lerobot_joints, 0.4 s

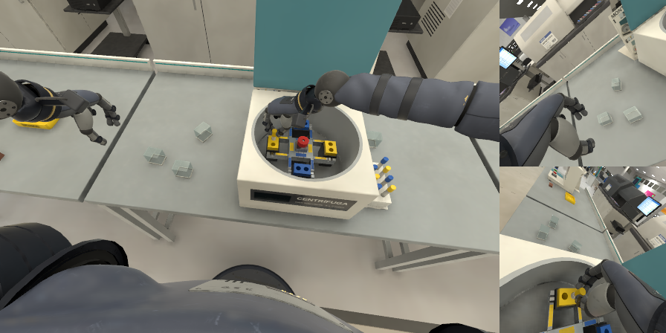R joints 89 24 -107 89 92 -35 -1, 549 28 178, -1 3 -100, 41 91 2, 7, tips 14 37 123, 23 59 125, 6 59 125, -10 43 56, -22 42 51. L joints 118 109 -111 135 65 -70 38, 380 420 279, 0 0 -100, -99 -15 0, 44, tips 15 -17 124, 24 -76 126, 7 -76 125, -10 -40 66, -21 -39 59. Torso joints 749. Base. Camera 117 15 666, 51 11 -85, 21 -98 0
{"right_j1.pos": 89.5, "right_j2.pos": 23.8, "right_j3.pos": -106.8, "right_j4.pos": 89.1, "right_j5.pos": 91.8, "right_j6.pos": -34.8, "right_j7.pos": -1.0, "right_grip.pos": 8, "right_thumb_x.pos": 14.1, "right_thumb_y.pos": 36.5, "right_thumb_z.pos": 123.4, "right_index_x.pos": 23.4, "right_index_y.pos": 58.9, "right_index_z.pos": 124.6, "right_middle_x.pos": 6.0, "right_middle_y.pos": 58.8, "right_middle_z.pos": 124.8, "right_ring_x.pos": -9.9, "right_ring_y.pos": 43.0, "right_ring_z.pos": 56.1, "right_little_x.pos": -21.7, "right_little_y.pos": 41.5, "right_little_z.pos": 50.5, "left_j1.pos": 117.9, "left_j2.pos": 109.0, "left_j3.pos": -111.4, "left_j4.pos": 135.3, "left_j5.pos": 64.8, "left_j6.pos": -69.9, "left_j7.pos": 38.5, "left_grip.pos": 45, "left_thumb_x.pos": 14.6, "left_thumb_y.pos": -17.4, "left_thumb_z.pos": 124.2, "left_index_x.pos": 23.9, "left_index_y.pos": -75.9, "left_index_z.pos": 125.6, "left_middle_x.pos": 6.7, "left_middle_y.pos": -75.9, "left_middle_z.pos": 125.2, "left_ring_x.pos": -9.9, "left_ring_y.pos": -40.1, "left_ring_z.pos": 66.0, "left_little_x.pos": -21.4, "left_little_y.pos": -39.0, "left_little_z.pos": 59.5, "t1.pos": 749.5, "forward.pos": 0.0, "left.pos": 0.0, "turn_left.pos": 0.0}

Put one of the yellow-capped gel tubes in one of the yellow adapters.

{"right_j1.pos": 88.6, "right_j2.pos": 23.5, "right_j3.pos": -106.9, "right_j4.pos": 88.5, "right_j5.pos": 91.3, "right_j6.pos": -34.2, "right_j7.pos": -1.2, "right_grip.pos": 0, "right_thumb_x.pos": 14.2, "right_thumb_y.pos": 47.6, "right_thumb_z.pos": 119.4, "right_index_x.pos": 22.5, "right_index_y.pos": 54.0, "right_index_z.pos": 123.0, "right_middle_x.pos": 5.4, "right_middle_y.pos": 53.1, "right_middle_z.pos": 122.0, "right_ring_x.pos": -10.1, "right_ring_y.pos": 42.5, "right_ring_z.pos": 55.9, "right_little_x.pos": -21.2, "right_little_y.pos": 41.6, "right_little_z.pos": 50.8, "left_j1.pos": 117.9, "left_j2.pos": 108.9, "left_j3.pos": -111.5, "left_j4.pos": 135.3, "left_j5.pos": 64.8, "left_j6.pos": -69.9, "left_j7.pos": 38.5, "left_grip.pos": 45, "left_thumb_x.pos": 14.7, "left_thumb_y.pos": -17.5, "left_thumb_z.pos": 124.2, "left_index_x.pos": 23.9, "left_index_y.pos": -76.0, "left_index_z.pos": 125.9, "left_middle_x.pos": 6.6, "left_middle_y.pos": -75.2, "left_middle_z.pos": 125.5, "left_ring_x.pos": -9.9, "left_ring_y.pos": -40.1, "left_ring_z.pos": 65.7, "left_little_x.pos": -20.7, "left_little_y.pos": -39.2, "left_little_z.pos": 59.0, "t1.pos": 749.5, "forward.pos": 0.0, "left.pos": 0.0, "turn_left.pos": 0.0}
